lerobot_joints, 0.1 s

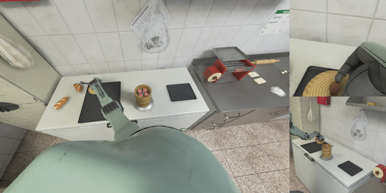R joints -64 48 36 -9 -38 55, 439 766 54, -18 47 -86, 92 39 2, 20, tips 20 29 149, 20 84 150, 8 52 89, -13 48 80. Torso joints 688. Base. Head 26 56. Camera 94 31 807, 50 25 -83, 44 -90 0
{"j1.pos": -63.7, "j2.pos": 48.2, "j3.pos": 36.2, "j4.pos": -9.1, "j5.pos": -37.5, "j6.pos": 55.3, "grip.pos": 18, "thumb_x.pos": 19.6, "thumb_y.pos": 28.6, "thumb_z.pos": 148.7, "index_x.pos": 19.8, "index_y.pos": 83.7, "index_z.pos": 150.3, "middle_x.pos": 7.7, "middle_y.pos": 52.5, "middle_z.pos": 89.5, "ring_x.pos": -13.3, "ring_y.pos": 48.2, "ring_z.pos": 79.9, "t1.pos": 688.3, "forward.pos": 0.0, "left.pos": 0.0, "turn_left.pos": 0.0, "pan.pos": 26.0, "tilt.pos": 55.9}

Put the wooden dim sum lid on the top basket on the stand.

{"j1.pos": -63.7, "j2.pos": 48.1, "j3.pos": 36.4, "j4.pos": -9.1, "j5.pos": -37.6, "j6.pos": 55.4, "grip.pos": 16, "thumb_x.pos": 19.6, "thumb_y.pos": 30.6, "thumb_z.pos": 148.7, "index_x.pos": 19.8, "index_y.pos": 80.7, "index_z.pos": 150.3, "middle_x.pos": 7.3, "middle_y.pos": 52.7, "middle_z.pos": 89.4, "ring_x.pos": -13.3, "ring_y.pos": 48.2, "ring_z.pos": 80.6, "t1.pos": 688.3, "forward.pos": -0.1, "left.pos": 0.0, "turn_left.pos": 0.0, "pan.pos": 26.0, "tilt.pos": 55.9}
